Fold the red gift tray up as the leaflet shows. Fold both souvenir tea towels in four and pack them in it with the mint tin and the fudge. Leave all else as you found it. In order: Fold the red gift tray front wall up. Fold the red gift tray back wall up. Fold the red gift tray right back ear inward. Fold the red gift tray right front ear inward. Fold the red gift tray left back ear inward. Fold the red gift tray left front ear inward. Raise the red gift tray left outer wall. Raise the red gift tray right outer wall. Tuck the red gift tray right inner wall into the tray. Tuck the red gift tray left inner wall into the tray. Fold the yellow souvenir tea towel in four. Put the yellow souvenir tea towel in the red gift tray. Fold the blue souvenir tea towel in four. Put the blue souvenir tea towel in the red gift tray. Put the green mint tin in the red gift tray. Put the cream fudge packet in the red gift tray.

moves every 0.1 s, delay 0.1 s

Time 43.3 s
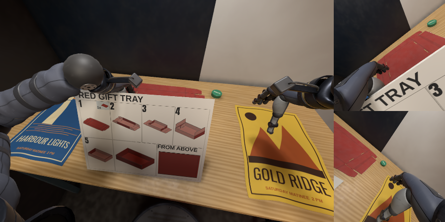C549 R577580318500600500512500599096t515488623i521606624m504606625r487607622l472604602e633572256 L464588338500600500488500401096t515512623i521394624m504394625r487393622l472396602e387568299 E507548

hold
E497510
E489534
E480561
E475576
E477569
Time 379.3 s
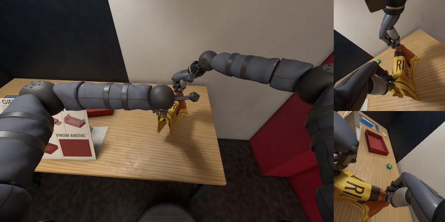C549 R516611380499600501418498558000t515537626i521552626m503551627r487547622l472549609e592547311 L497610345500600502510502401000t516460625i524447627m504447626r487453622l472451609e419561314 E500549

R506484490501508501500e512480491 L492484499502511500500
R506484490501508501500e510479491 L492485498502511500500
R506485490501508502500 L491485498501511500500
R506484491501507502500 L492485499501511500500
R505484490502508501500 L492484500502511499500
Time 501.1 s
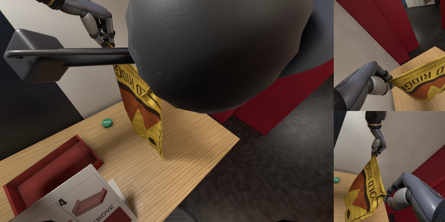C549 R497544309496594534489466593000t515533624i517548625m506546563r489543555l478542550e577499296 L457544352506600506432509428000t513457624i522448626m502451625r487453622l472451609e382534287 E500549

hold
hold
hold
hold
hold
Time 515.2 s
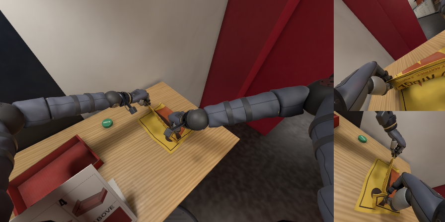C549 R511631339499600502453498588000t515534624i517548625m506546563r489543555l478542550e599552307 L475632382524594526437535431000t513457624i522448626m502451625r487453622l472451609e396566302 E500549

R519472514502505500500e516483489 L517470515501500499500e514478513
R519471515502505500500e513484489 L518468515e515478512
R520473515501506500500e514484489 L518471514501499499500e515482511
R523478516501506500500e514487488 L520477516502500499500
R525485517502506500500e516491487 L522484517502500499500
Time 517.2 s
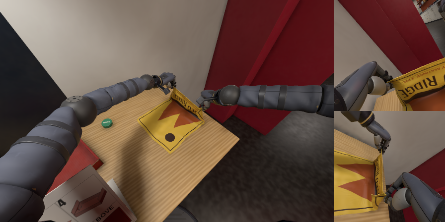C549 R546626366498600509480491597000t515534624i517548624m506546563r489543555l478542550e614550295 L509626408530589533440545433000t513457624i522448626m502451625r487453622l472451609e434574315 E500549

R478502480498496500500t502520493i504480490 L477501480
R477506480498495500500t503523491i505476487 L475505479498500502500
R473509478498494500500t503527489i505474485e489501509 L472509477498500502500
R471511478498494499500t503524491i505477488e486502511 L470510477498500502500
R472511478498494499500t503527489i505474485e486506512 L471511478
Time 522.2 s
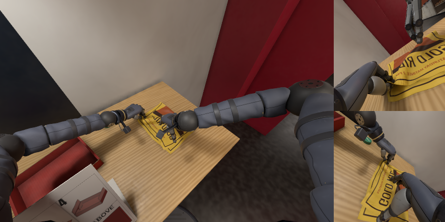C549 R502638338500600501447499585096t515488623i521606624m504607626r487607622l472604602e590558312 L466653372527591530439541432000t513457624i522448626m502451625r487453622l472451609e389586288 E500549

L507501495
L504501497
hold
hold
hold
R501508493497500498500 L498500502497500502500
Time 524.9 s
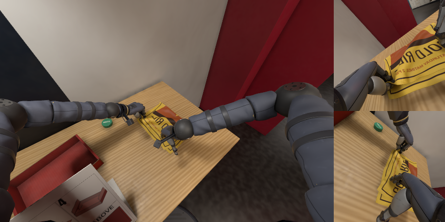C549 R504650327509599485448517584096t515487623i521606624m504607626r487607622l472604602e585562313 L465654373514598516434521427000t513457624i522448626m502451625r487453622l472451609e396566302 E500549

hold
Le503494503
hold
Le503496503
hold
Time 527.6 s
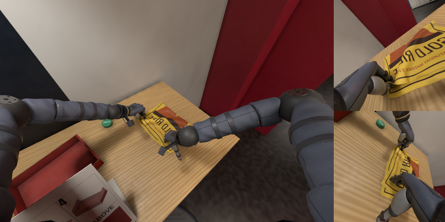C549 R508653322509599486448517584096t515487623i521606624m504607626r487607622l472604602e589565312 L465656373514598516434521428000t513457624i522448626m502451625r487453622l472451609e399564304 E500549

R505500496
R503500497
hold
hold
hold
hold
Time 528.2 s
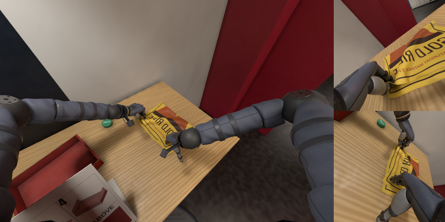C549 R509653321509599485448517584096t515487623i521606624m504607626r487607622l472604602e591565311 L465656373514598516434521428000t513457624i522448626m502451625r487453622l472451609e399564304 E500549

hold
hold
R499500501
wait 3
L501498498
L502494497
L504495496
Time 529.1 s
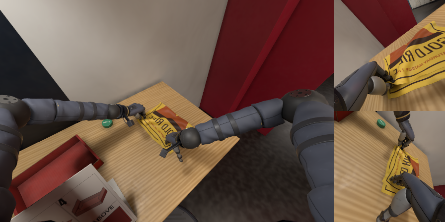C549 R509653321509599486448517584096t515487623i521606624m504607626r487607622l472604602e590565311 L465655373514598516434521428000t513457624i522448626m502451625r487453622l472451609e398564304 E500549

L505497494
L506499492
L507500492
R500501500 L505503495
L503505498
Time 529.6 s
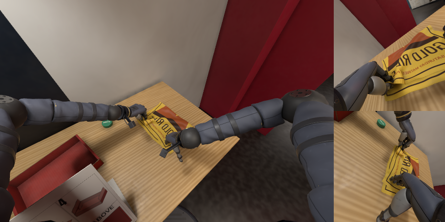C549 R509653321509599485448517584096t515487623i521606624m504607626r487607622l472604602e590565311 L468654370514598516435521427000t513457624i522448626m502451625r487453622l472451609e397564303 E500549

R500502500 L501505500
R500502500 L500505499
hold
hold
hold
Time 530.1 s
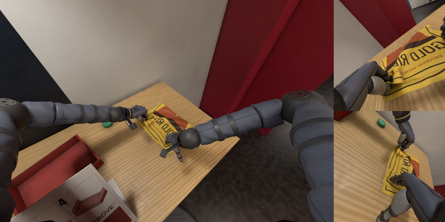C549 R509654321509599486448517584096t515487623i521606624m504607625r487607622l472604602e590566311 L469656369514598516435521427000t513457624i522448626m502451625r487453622l472451609e397566303 E500549

R502501498
R503501497
R504501497m500499500e502496500
R504500497e502496500
R504500497m500498500
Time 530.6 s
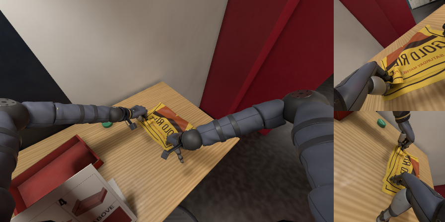C549 R510654320509599486448517584096t515487623i521606624m504608625r487607622l472604602e591565311 L469656369514598516435521427000t513457624i522448626m502451625r487453622l472451609e397566303 E500549

R504501497
R504501497m500498500
R504500497
R503500498
hold
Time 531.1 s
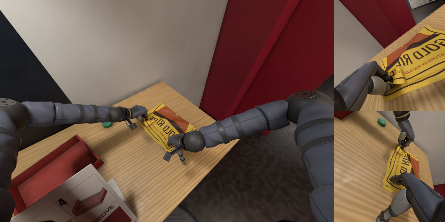C549 R512654318509599486448517584096t515487623i521606624m504606625r487607622l472604602e593565310 L469656369514598516434521428000t513457624i522448626m502451625r487453622l472451609e397566303 E500549

hold
hold
Rm500499501
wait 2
R501501499
R503501497m501500500
R504501496
R504501496m500499500
R503500497
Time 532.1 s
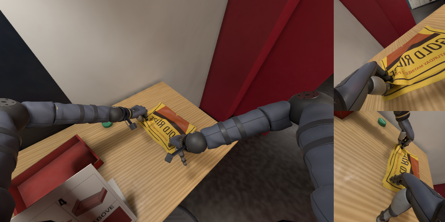C549 R514654317509599486448517584096t515487623i521606624m505607625r487607622l472604602e595565309 L469656369514598516435521428000t513457624i522448626m502451625r487453622l472451609e397566303 E500549

R503500497
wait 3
Rm499499500
hold
L500501499t507468483i496521490m503508496r500499500l500499500
L499498499t505485493i498507497m502498499r499491501l498492501
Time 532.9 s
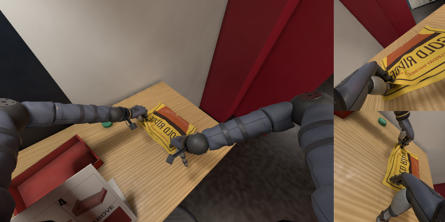C549 R514654316509599486448517584096t515487623i521606624m504606625r487607622l472604602e595565308 L469656369514598516434521428000t513457624i522448626m502451625r487453622l472451609e397566303 E500549

L498496499t503512500i499486500m501480501r498473503l498479502
Rm500499501 L497496499t502528501i500475500m500473502r499473500l500472500
L497498499t502533501i499475499m501478500
L496498500t500523500i499481498m501485499r502492498
L496499500t500509500i499493499r501493499l501494499
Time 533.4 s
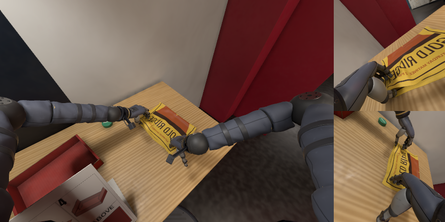C549 R514654316509599486448517584096t515487623i521606624m504606626r487607622l472604602e595565308 L467654368514598516434521427042t515482625i522424626m504425626r486426622l471423610e396564302 E500549

R501501500 L496499500t500501500m500497500
L496499499
L493499499
Rm500500499 L490499499
L488499500
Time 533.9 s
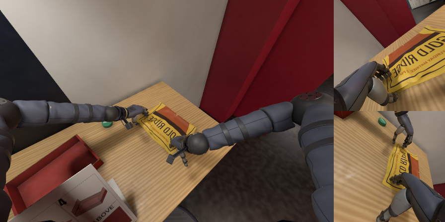C549 R515654316509599486448517584096t515487623i521606624m504606626r487607622l472604602e596565308 L464654368514598516434521427050t515486624i521420625m504421625r487420621l472419609e394563301 E500549

L488500500
L488500500
L488499500
L488499500
Rm500500501 L488499500
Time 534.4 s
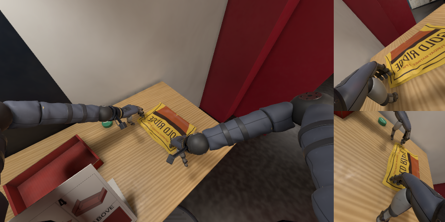C549 R515654316509599486448517584096t515487623i521606624m504606625r487607622l472604602e596565308 L458653368514598516434521427050t515486624i521420625m504421625r487420621l472419609e392562299 E500549

L488499500
L489498499499499500500
L491493498498496501500
L492488498497494503500
L493486498496493503500
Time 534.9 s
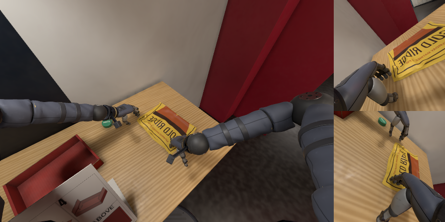C549 R515654316509599486448517584096t515487623i521606624m504606626r487607622l472604602e596565308 L452651367513598514437519425050t515486624i521420625m504421625r487420621l472419609e390559298 E500549

L495487498497494503500
Rm499500500 L497493499498497502500
hold
hold
hold
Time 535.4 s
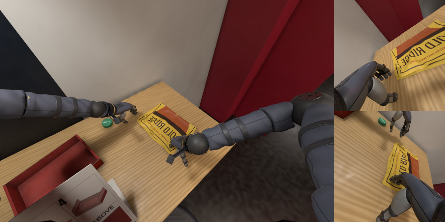C549 R515654316509599486448517584096t515487623i521606624m504606625r487607622l472604602e596565308 L450647367508599511442514420050t515486624i521420625m504421625r487420621l472419609e390550299 E500549

R499488503t500511502i500494502m500494500r500494500l500496502 L507498496499494500500
R498478508500499500500t500517502i500488502m500488500r500488500l500491505 L513497492498488499500
R499480520500497501500t500516501i500488501r500488500e503480501 L516496490497486499500
R501488531501496503500t500511500i500490500m500488500r500489500l500494503e503481500 L515496491497486499500e502503503
R502493538501495504500t500510500i500492499m500488500r500488500l501492503 L516496492497487499500
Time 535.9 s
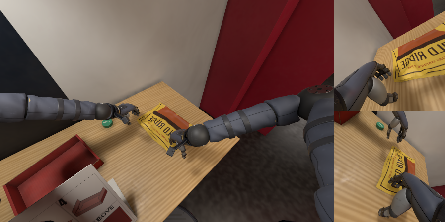C549 R514647322508599486445516582076t515504625i521594626m504595625r487595622l472596607e596560309 L455646364508599509456512411050t515486624i521420625m504421625r487420621l472419609e390553298 E500549

R502496540501494504500t500506500i500490500m500488500r500488500l501491502 L516497491497487499500
R502496540502493504500t500506500i500490500m500490500r500490500l500489502 L517497491497486499500
R501496540502493504500i500496500m500495500r500495500l500494500 L516497491497486499500
R501496540502494504500t500503500i500496500m500497500r500497500l500496500e490487505 L515497491497487499500e505503505
R501496540502494504500i500498500e490492505 L516498491498487499500e512504509
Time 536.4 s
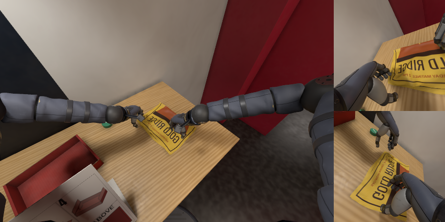C549 R515645343502599489435510575054t515512625i521582626m504581625r487581622l472583609e596554309 L463644359508600506480507402050t515486624i521420625m504421625r487420621l472419609e393555301 E500549

R501498538501494504500t501512498i499492499m500496499e492501504 L519501492498486499500e517507512
R501500536501494504500t500503500i500498500m500498500e491506505 L521504494499486499500
R499504533501493504500t500499500m501500500 L522508494499486498500
R497506531501493504500m500502500 L521507495499486498500
R496509529501494504500m500501500 L521508494499486498500
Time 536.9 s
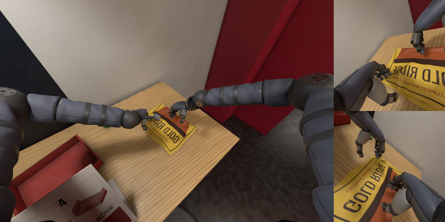C549 R514646365496599491425503566048t515516624i521578626m504579625r487580622l473582609e589557312 L475646355510599505509504401050t515486624i521420625m504421625r487420621l472419609e404562307 E500549

R497509529501494504500i500501500 L521507494500486498500
R498509529501494504500 L521507494500485498500
R498508526500494504500 L520506494499486498500e525511509
R499505516500496502500 L513504496499492499500e517506506
R499502506
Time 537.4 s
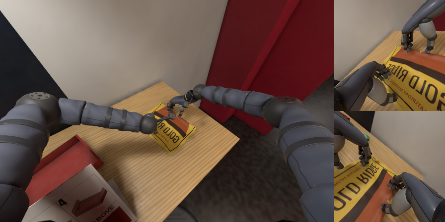C549 R512650378490599490419498559050t515515624i521579626m504579625r487580622l473582609e583572312 L485650352512599506532502405050t515486624i521420625m504421625r487420621l472419609e414568311 E500549

hold
hold
hold
hold
hold
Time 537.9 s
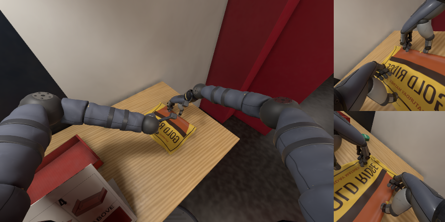C549 R512650379490599490419497559050t515515624i521579626m504579625r487580622l473582609e582574312 L485650352511599506533502405050t515486624i521420625m504421625r487420621l472419609e416569312 E500549

L500500501
hold
hold
hold
R500505499 L500505499
R500510498 L500510499
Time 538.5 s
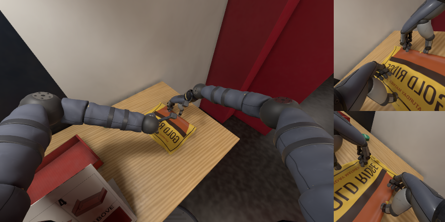C549 R512650379490599490419497559050t515515624i521579626m504579625r487580622l473582609e582574312 L485650352511599506532502405050t515486624i521420625m504421625r487420621l472419609e416569312 E500549

R499512498 L500512499
R499511499 L500511500
R500509499 L500509500
R500506500 L500506500
R500505500 L500504500
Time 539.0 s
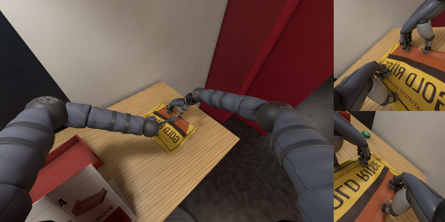C549 R512655378490599490419498559050t515515624i521579626m504579625r487580622l473582609e581577311 L485655352511599506532502405050t515486624i521420625m504421625r487420621l472419609e417572311 E500549

R500504500 L500504500
R500502500
hold
hold
Rt500505500i500495500m500495500r500495500l500495500 Lt500494500i500505500m500505500r500505500l501505500
hold
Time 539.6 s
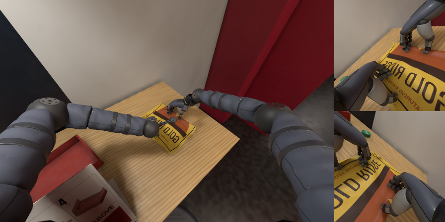C549 R512656378490599491419497559050t515515624i521579626m504579625r487580622l473582609e580578311 L485656352511599507532503405050t515486624i521420625m504421625r487420621l472419609e417573312 E500549

Ri500494500r500495500 Li500505500m500505500r500505500
Rt500504500i500494500m500495500r500495500l500495500 Lt500495500i500505500m500505500r500505500l500504500
Rt500504500i500494500m500495500r500495500l500495500 Li500505500m500505500r500505500l500504500
Rt500504500i500494500r500495500 Lt500496500i500505500m500505500r500505500l500504500
Rt500505500i500494500m500495500r500494500l500495500 Lt500496500i500505500m500505500r500505500l500505500
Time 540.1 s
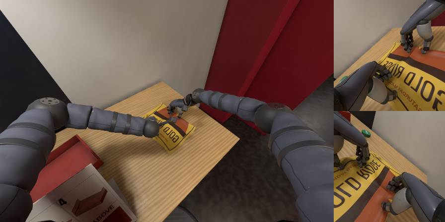C549 R512656378490599491419497559036t515520625i521570626m504572625r487572622l473574609e580578312 L485656352511599507532503405036t515480624i521429625m504428625r487428621l473426609e417573312 E500549

Rt500505500i500494500m500495500r500494500l500495500 Lt500495500i500505500m500505500r500505500l500505500
Rt499505500i500494500r500494500l500495500 Li500505500m500505500r500505500l500505500
Rt499506499i500493499m500495500r500494500l500495500 Lt499495500i500505500m500505500r500505500l500505500
Rt499506499i500493499m500495500r500494500l500495500 Lt499495500i500505500m500505500r500505500l500505500
Rt500506500i500494500r500494500l500495500 Lt499495500i500505500m500505500r500505500l500505500
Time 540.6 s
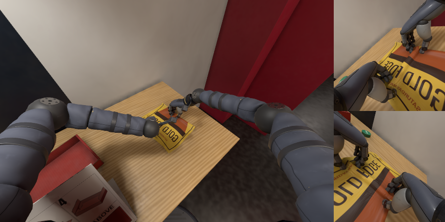C549 R512656378490599491419497559022t515526624i521560625m504565625r487563622l472567609e580578311 L485656352512599507532503405025t515475625i521436625m504435625r487436622l473434609e417573312 E500549

Ri500496500m500496500r500494500l500495500 Lt500494500i500505500m500505500r500505500l500505500
Rt500504500i500496500m500496500r500494500l500495500 Lt500494500i500505500m500505500r500505500l500505500
Rt500505500i500494500m500496500r500494499l500495500 Lt500494500i500505500m500506500r500505500l500505500
Rt500506500m500496500r500494499l500495500 Lt500494500i500506500m500506500r500505500l500505500
Ri500494499m500496500r500494500l500495500 Lt500494500i500506500m500506500r500505500l500506500
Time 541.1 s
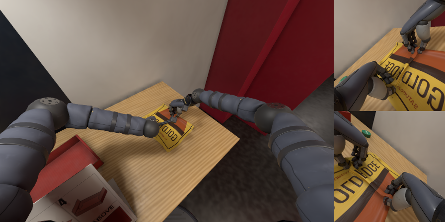C549 R512656378490599491419497559010t515532625i521554626m504560625r487554622l472559609e580578311 L485656352512599507532503405011t515468625i521443626m504441626r487443622l472441609e417573312 E500549

Rt500507499i500493498m500496500r500495500l500495500 Lt500493499i500506499m500506499r500505500l500506500
Rt500508499m500496500r500495500l500494500 Lt500492499i500507498m500506499r500505500l500506500
Rt500504499m500496500l501494500 Lt500492499i500507498m500506499r500506500l500505500
Ri499498499m500495500 Lt500497499i499502499m500505499
Rt499503499 Lm500506500
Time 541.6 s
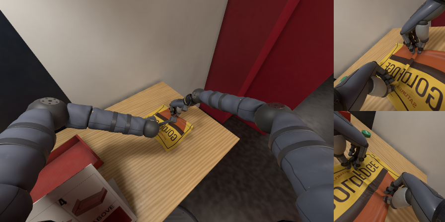C549 R512656378490599491419497559004t516534625i522551626m504555625r487548622l472550610e580578312 L485656352512599507532503405002t515464626i522447626m504448626r487451622l472450610e417573312 E500549

Rm500495500 Lt500489497i499506498m500502499
Rt500510497i499496498m500499499 Lt502475491i499513495m500505497
Rt501523492i499489496m500496498 Lt504464484i498519492m501507495
Rt503535484i498482492m500493495 Lt504462480i497521490m501509494
Rt503537482i498480491m500491496 Lt504463481
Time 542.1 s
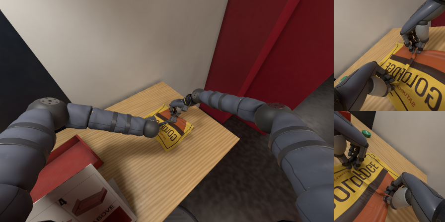C549 R512656378490599491419497559000t517536625i522551626m504552625r487547622l473549609e580578312 L485656352512599507532503405000t516462625i523447626m505449625r487453622l472451609e417573312 E500549

hold
Ri498479490m501492496
R501502501t504537482i498478490m501492496 Lm500510495
hold
hold
Rt503537481m501491496 Lt504463481
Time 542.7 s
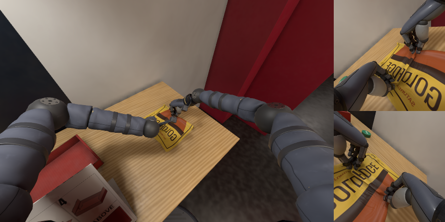C549 R512656378490599491419497559000t517536625i522551626m504551625r487547622l473549609e580578312 L485656352512599507532503405000t516461625i523447626m504449625r487453622l472451609e417573312 E500549

hold
Rt503538481
Rm500491495
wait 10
R501498501 L499498499
R501493501 L499494499e500492502
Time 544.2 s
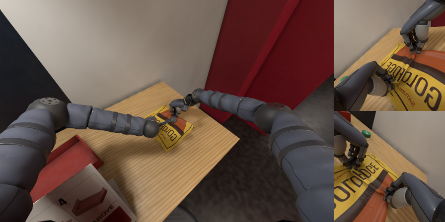C549 R512656378490599491419497559000t517536625i522551626m503550625r487547622l473549609e580578312 L485656352512599507532503405000t516461625i523447626m504449625r487453622l472451609e417573312 E500549

R500490501 L500490500i496522490e499491502
R500488500e504489502 L500488500m501510495
R501484500e505486502 L499485499
R501481500 L500481500
R500480500 L500480500499500499500
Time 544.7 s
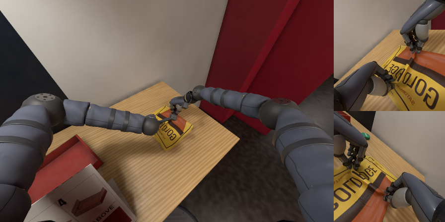C549 R512651378490599491419497559000t517537625i522551626m503550624r487547622l473549609e582574312 L485651352512599506533502405000t517460625i523446627m505449625r487453622l472451609e416569312 E500549

R500480500499500499500 L500481499
R500479501 L499480500
R500480500499500499500 L499479500
R500480500 L500480500499500499500e498485501
R500481500 L500481500e496486500
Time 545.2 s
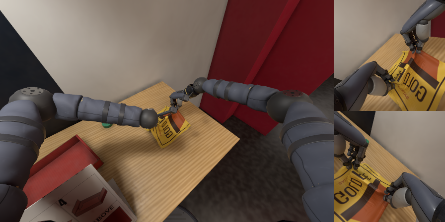C549 R512640378491599490419499559000t517537625i522551626m503550624r487547622l473549609e585567313 L485640352512599506533501405000t517460625i523446627m505449625r487453622l472451609e413564312 E500549

R501488500 L500488500
hold
hold
hold
hold
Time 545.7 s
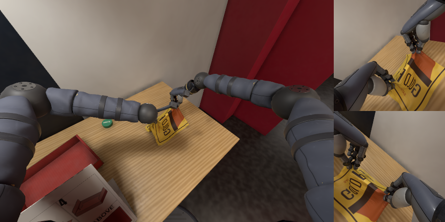C549 R512635378491599489419499559000t517537625i522551626m503550624r487547622l473549609e586564313 L485635352513599505533500406000t517460625i523446627m505449625r487453622l472451609e412560312 E500549

hold
R500487500 L500488499
R500475500e504484501 L500476499
R500470500e504480501 L499470500
R500472498e504482500 L498472499500501500500e494482499
